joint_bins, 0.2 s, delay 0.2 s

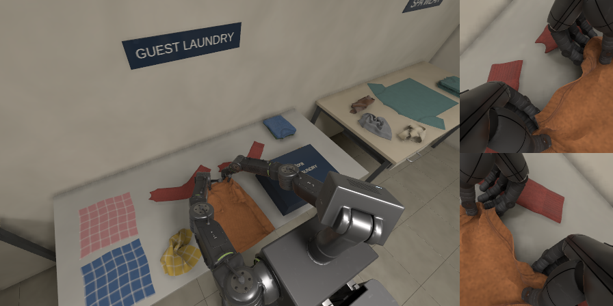R joints 65 6 -94 32 85 -42 11, 634 -60 22, -27 3 -96, 91 33 -25, 8, tips 13 30 104, 18 51 105, 3 51 105, -11 46 102, -23 48 92. L joints 68 6 -103 33 90 -39 15, 635 57 22, -26 -4 -96, -92 30 24, 9, tips 13 -30 104, 18 -53 105, 4 -51 104, -11 -47 102, -23 -49 92. Torso joints 810. Base. Camera 49 302 1116, 54 -34 -77, -48 -88 5

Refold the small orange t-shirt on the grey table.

132 143 122 157 111 141 152 26 128 128 128 128 128 128 128 128 128 128 128 128 128 127 128 136 142 119 155 109 143 155 29 128 128 128 128 128 128 128 128 128 128 128 128 128 128 128 128 128 128 128
